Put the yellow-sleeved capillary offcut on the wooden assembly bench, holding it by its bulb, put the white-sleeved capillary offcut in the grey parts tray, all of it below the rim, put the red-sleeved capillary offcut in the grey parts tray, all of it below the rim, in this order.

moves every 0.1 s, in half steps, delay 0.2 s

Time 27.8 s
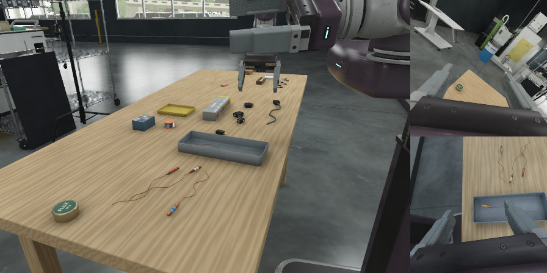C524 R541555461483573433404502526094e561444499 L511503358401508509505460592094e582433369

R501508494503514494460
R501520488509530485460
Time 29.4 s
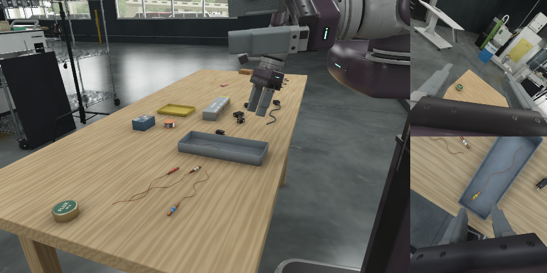C524 R539572453472595487467503594044e579452470 L511503357401508509505460592094e582433369

R501522492518542498500
R495526488517550504500e496534462
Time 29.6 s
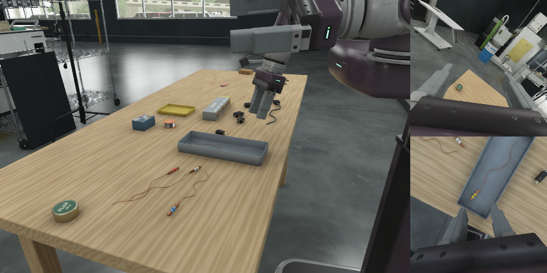C524 R541574452473596495478499598044e588459471 L512503358401508509505460592094e581433368

R494528484513554511500e487534455 Le498500496
R496528482508556517500e491538455 Le497500494
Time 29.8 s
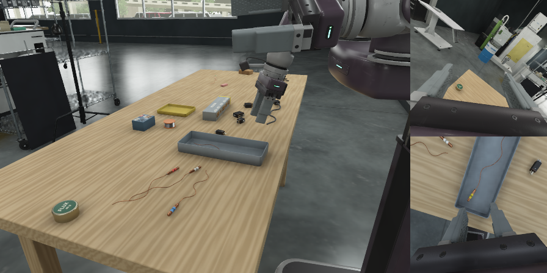C524 R540576451472596506495493600044e588463467 L511503357401508509505460592094e581433368

R498528480502558524500
R500526480497558526500e496536456
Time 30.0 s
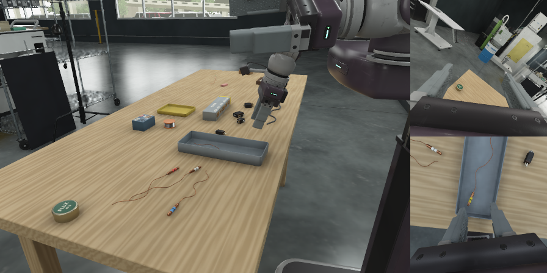C524 R540580449469594515516489598044e587467462 L511503357401508509505460592094e581433368

R502526482494556525500
R500524482492544519500e486526461
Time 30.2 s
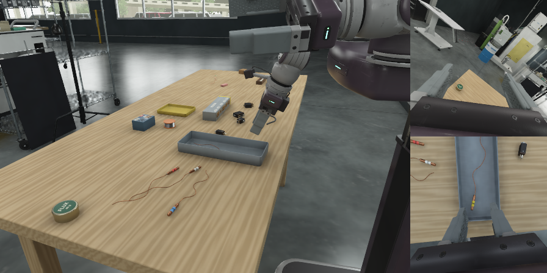C524 R539583446464591522537492593044e587471458 L511503357401508509505460592094e581433368

R499520486493532513500e487518471
R501510494e492508485
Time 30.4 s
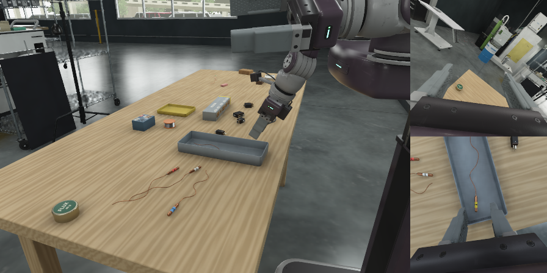C524 R539585444462589527553497585044e586474453 L511503357401508509505460592094e581433367

R502502500498506502500
hold
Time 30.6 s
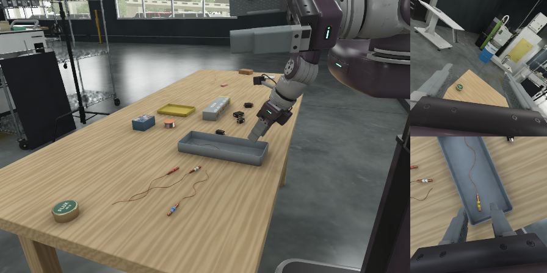C524 R539587443462588528559499581044e585475451 L511503357401508509505460592094e581433367

hold
R502500502
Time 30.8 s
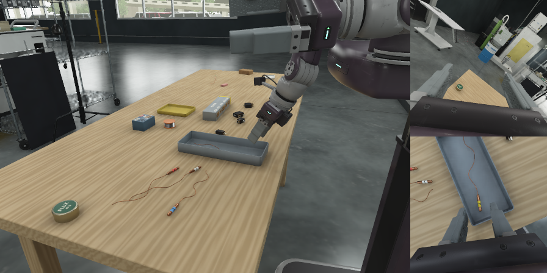C524 R539587443462588528559500581044e585475451 L511503357401508509505460592094e581433367

hold
R496510504500500500478
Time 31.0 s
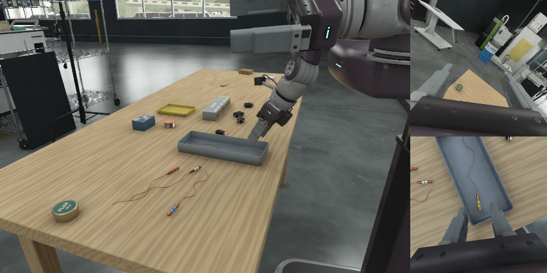C524 R539587443462588528559500581044e585475451 L511503357401508509505460592094e581433367

R487528511e479520496
R478546518
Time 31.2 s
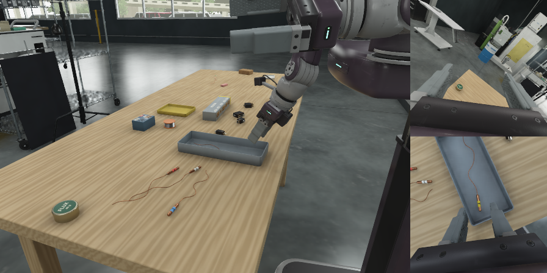C524 R539588443462588528559500581029e585476451 L511503357401508509505460592094e581433367

R470560523498500500500
R472562523
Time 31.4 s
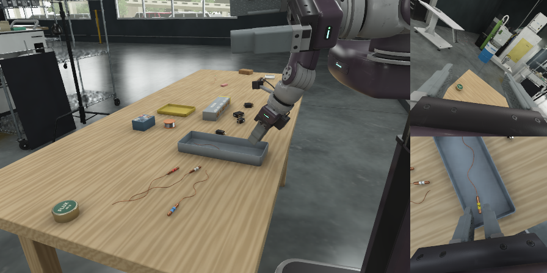C524 R537592445462588528559499580022e582480451 L511503357401508509505460592094e581433367

R478550516
R487534511
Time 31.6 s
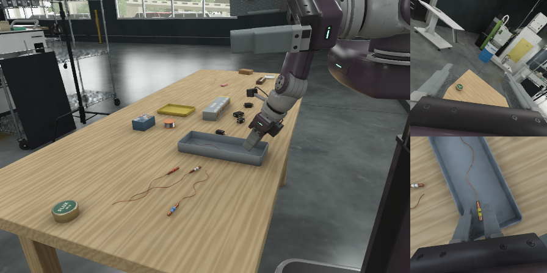C524 R533599447463588528560500580022e579486451 L511503357401508509505460592094e581433367

R495518507
R498508502
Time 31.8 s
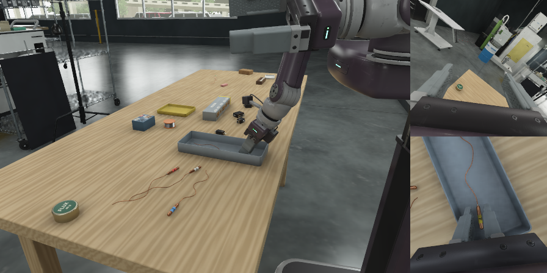C524 R532603449463588528560500580022e577490452 L511503357401508509505460592094e581433367

hold
hold
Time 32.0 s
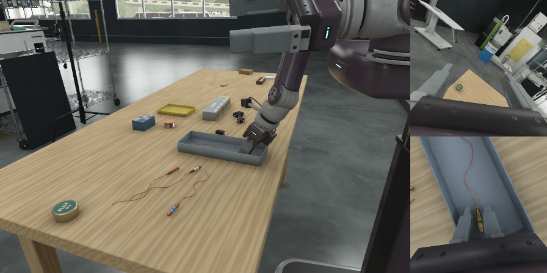C524 R531604449462588528560500580022e577491452 L511503357401508509505460592094e581433367

hold
R500504502500498500479
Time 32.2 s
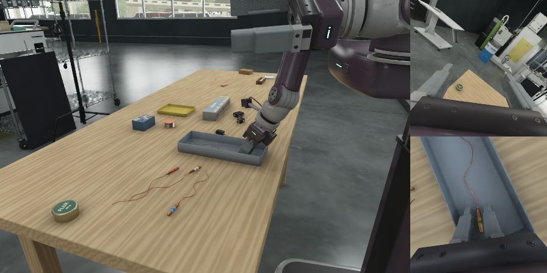C524 R531604449462588528560500580022e577491452 L511503357401508509505460592094e581433367

hold
hold
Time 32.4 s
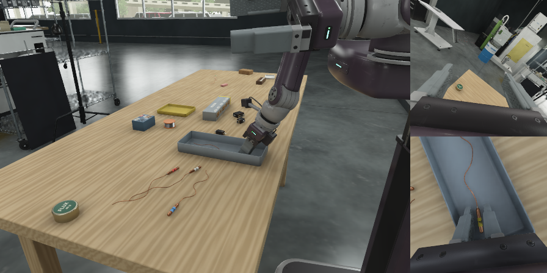C524 R531604449462588528559500581007e577491452 L511503357401508509505460592094e581433367

hold
R500490504
R500466504 Le507502507
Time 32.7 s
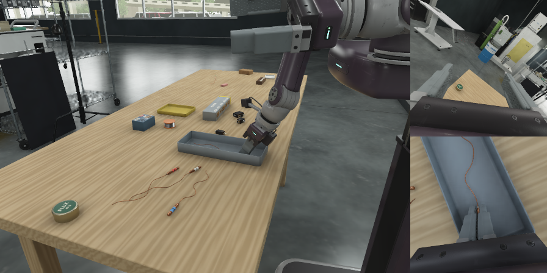C524 R531604449461588528559500581007e577491452 L511503357401508509505460592094e581433367

R490434501500492500500
R474410499500478500500
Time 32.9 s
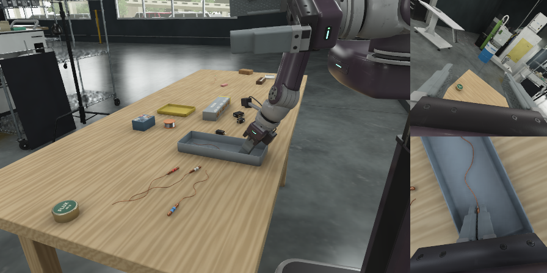C524 R531601449461588527559500581007e578488453 L511503357401508509505460592094e581433368

R441416498500462500500
R407452499502450500500
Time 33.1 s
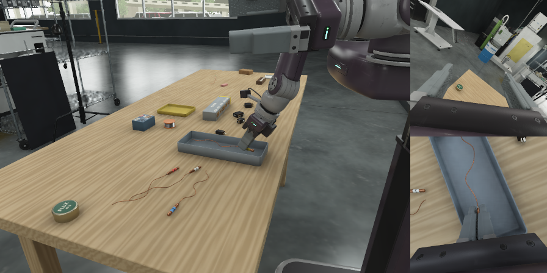C524 R529592448459588524552501585007e578480455 L511503357401508509505460592094e581433368

R385484500502442500500
R379498496500438502500
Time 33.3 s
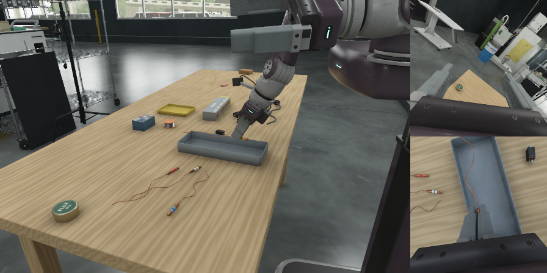C524 R520586448456588517537500593007e575476458 L512503357401508509505460592094e581433368

R379498496498438504500
R383498498498438504500
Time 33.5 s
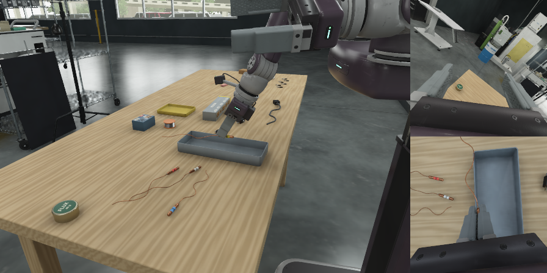C524 R507587447454588508515500599007e568478460 L511503357401508509505460592094e581433368

R397496498498444502500
R421496498498458502500
